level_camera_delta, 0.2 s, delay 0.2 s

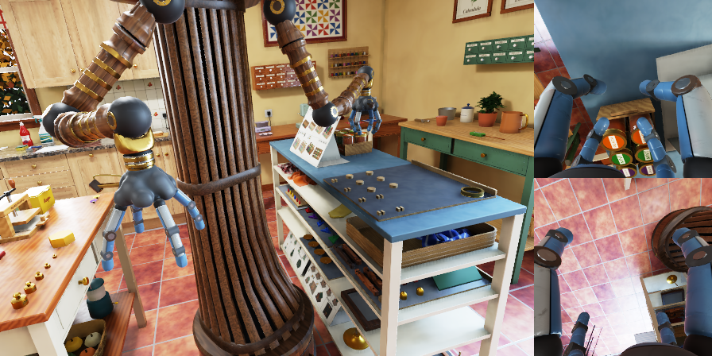R -280 350 633, 0 100 0, 73 0 68, 195, tips 0 -110 179, 109 0 179, 0 109 179, -109 0 179. L 488 349 1660, 0 100 2, -69 1 -72, 79, tips 0 49 179, 49 0 179, 0 -49 179, -49 0 179. Base. Camera 505, -3 33 94, 100 9 0

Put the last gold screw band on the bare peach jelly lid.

R500500500m500500500 L542509388498495500501t500500500i500500500m500500500r500500500 B500500500
